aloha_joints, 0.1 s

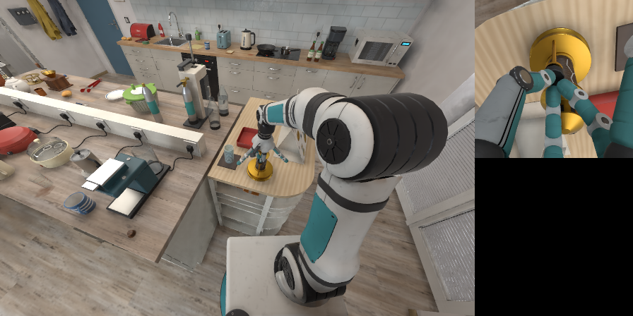R joints -7 11 114 -1 54 6, 520 57 186, 2 -1 -100, 100 3 2, 6, tips 0 -11 147, 111 -36 131, 7 9 147, -7 9 147, -113 -37 129. Torso joints 735. Base. Camera 19 185 777, 65 -2 -76, -2 -100 0
[-0.129, 0.192, 1.996, -0.018, 0.937, 0.110, 0.04, 0.000, -0.011, 0.147, 0.111, -0.036, 0.131, 0.007, 0.009, 0.147, -0.007, 0.009, 0.147, -0.113, -0.037, 0.129, 0.735, 0.000, 0.000, 0.000]

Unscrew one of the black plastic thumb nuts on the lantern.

[-0.129, 0.192, 1.998, -0.019, 0.932, 0.565, 0.03, 0.000, -0.011, 0.147, 0.114, -0.037, 0.128, 0.007, 0.009, 0.147, -0.007, 0.009, 0.147, -0.114, -0.037, 0.128, 0.735, 0.000, 0.000, 0.000]
